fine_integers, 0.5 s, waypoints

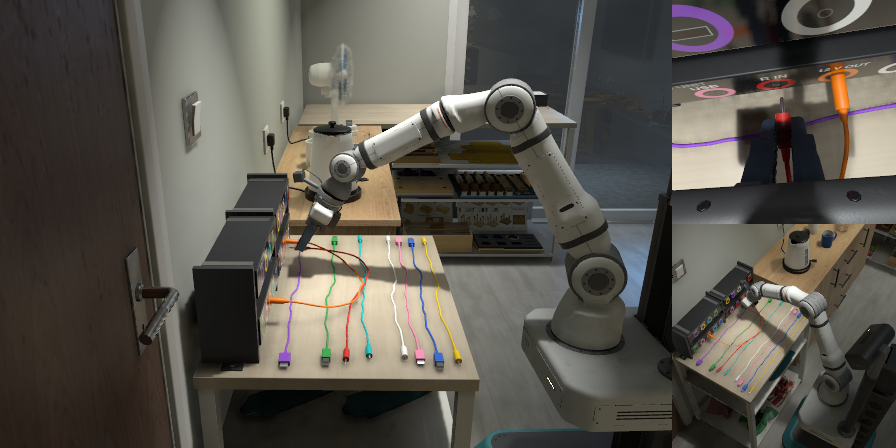R 695 -172 63, 49 -6 -87, -11 -99 0, 11. Base. Camera 637 1154 624, -2 -93 -36, -100 2 -1
69462,-17168,6309,30006,-1603,7993,1057,0,0,0

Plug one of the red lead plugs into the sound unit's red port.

69937,-17032,5942,30199,-683,8057,0,4,0,0
